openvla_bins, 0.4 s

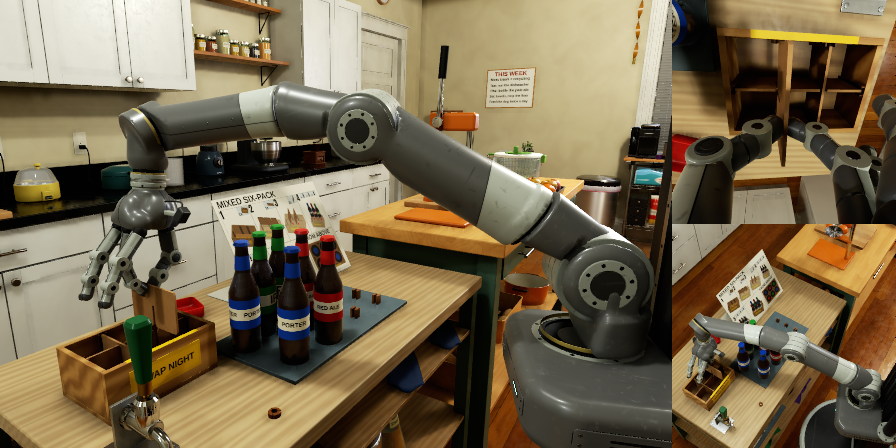R -347 109 855, -6 99 13, -56 7 -82, 0, tips 0 -11 175, 30 95 176, 0 10 177, -30 95 176. Base. Camera 475, -1 -97 -23

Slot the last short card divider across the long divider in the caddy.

128 144 131 128 128 128 1 128 128 128 128 128 128 128 128 128 128 128 128 128 128 128
